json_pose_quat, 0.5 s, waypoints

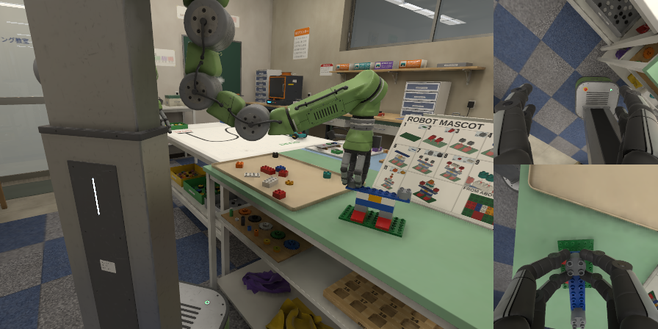R 124 -608 107, 0 0 -100, 93 -36 0, 13, tips 19 -15 146, 18 14 145, -18 13 145, -18 -14 145. L 397 230 156, 0 0 -100, 0 -100 0, 126, tips 18 74 147, 18 -74 147, -18 -74 147, -18 74 147. Base. Camera -630 -495 369, 92 25 -30, 27 -96 1
{"right": {"position": [0.124, -0.608, 0.107], "rotation": [0.000, -0.825, -0.565, 0.001], "gripper": 0.013, "thumb": [0.019, -0.015, 0.146], "index": [0.018, 0.014, 0.145], "middle": [-0.018, 0.013, 0.145], "ring": [-0.018, -0.014, 0.145]}, "left": {"position": [0.397, 0.230, 0.156], "rotation": [0.001, -1.000, 0.000, 0.000], "gripper": 0.126, "thumb": [0.018, 0.074, 0.147], "index": [0.018, -0.074, 0.147], "middle": [-0.018, -0.074, 0.147], "ring": [-0.018, 0.074, 0.147]}, "base": [0.000, 0.000, 0.000]}

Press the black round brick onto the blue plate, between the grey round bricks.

{"right": {"position": [0.123, -0.609, 0.109], "rotation": [0.001, -0.825, -0.565, 0.001], "gripper": 0.042, "thumb": [0.019, -0.029, 0.147], "index": [0.018, 0.029, 0.147], "middle": [-0.018, 0.029, 0.147], "ring": [-0.018, -0.029, 0.146]}, "left": {"position": [0.396, 0.229, 0.157]}}
